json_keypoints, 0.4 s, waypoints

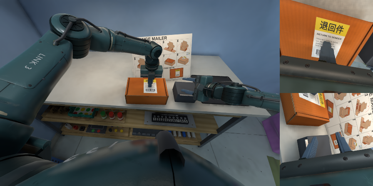R 548 -130 134, 64 61 -47, 53 9 84, 50. L 555 53 92, 1 0 -100, 18 -98 0, 0. Base. Camera 105 16 509, 66 14 -74, 21 -98 0
{"right": {"points": [472.0, -203.8, 190.3, 529.9, -133.7, 104.5, 567.0, -127.0, 163.6]}, "left": {"points": [553.6, 52.8, 212.2, 556.7, 43.2, 92.3, 553.1, 62.9, 92.3]}, "base": [0.0, 0.0, 0.000]}

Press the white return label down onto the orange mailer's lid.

{"right": {"points": [480.4, -214.8, 192.2, 537.1, -144.5, 105.8, 574.9, -137.7, 164.5]}, "left": {"points": [534.7, 49.8, 222.4, 536.9, 40.1, 102.3, 533.4, 59.9, 102.4]}, "base": [0.3, 0.0, 0.000]}
